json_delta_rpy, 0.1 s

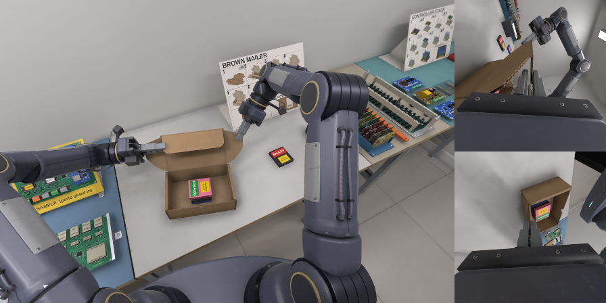R 543 -143 977, -31 51 -80, -93 3 38, 2. L 520 115 998, -1 -100 -1, -27 0 96, 9. Base. Head -10 52. Camera 48 -13 1545, 61 -11 -79, -17 -98 0

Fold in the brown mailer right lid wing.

{"right": {"grip": 0.00}, "left": {"position": {"x": 0.8, "y": -0.4, "z": 7.7}, "rotation": {"roll": 0.4, "pitch": 10.7, "yaw": 0.2}, "grip": 0.27}}
